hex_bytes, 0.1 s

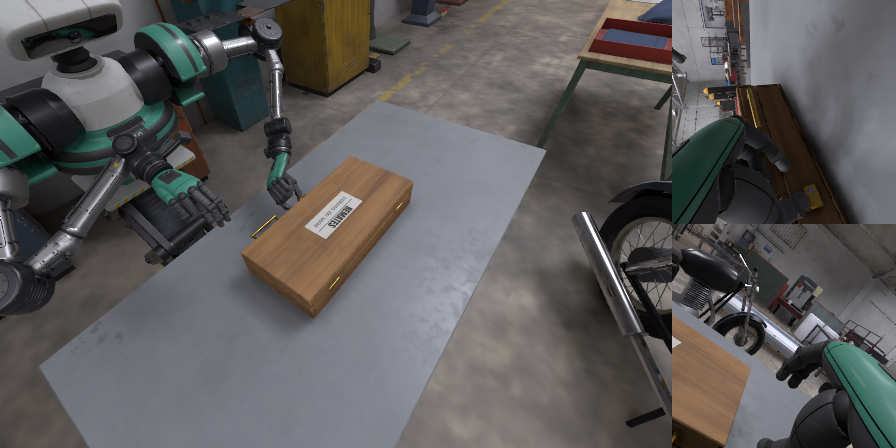R -286 480 447, 43 85 -30, 69 -53 -50, 60, tips 15 9 124, 24 84 126, 6 84 125, -10 40 66, -21 39 60. L -148 621 630, 59 67 -45, 60 1 80, 15, tips 21 -27 124, 15 -69 126, 6 -44 75, -10 -40 65, -21 -39 59. Base. Camera 681, -4 75 66, 100 5 0

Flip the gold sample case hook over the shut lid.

8008008008008008006038008008008008008008008008008008008008008008008068007FA800800800C9D7F47F8806800800800800800800800800800800800800800800800
